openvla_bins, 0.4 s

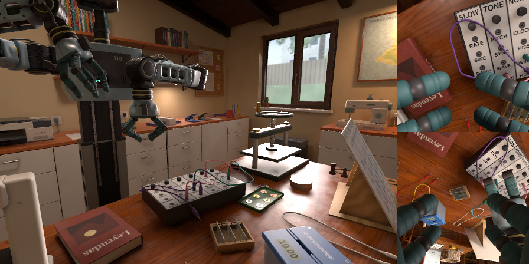R -279 -111 563, 44 89 9, 16 -18 97, 47, tips 19 -32 131, 19 31 131, -19 32 131, -19 -32 131. L -165 33 667, 1 98 19, 95 -7 30, 20, tips 19 18 109, 19 -18 109, -19 -17 109, -19 18 109. Base. Camera 1135, -1 -98 -18

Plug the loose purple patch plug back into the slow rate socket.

128 128 128 128 128 128 108 128 128 128 128 128 128 128 128 128 128 128 128 128 143 131 128 128 128 46 128 128 128 128 128 128 128 128 128 128 128 128 128 128 128
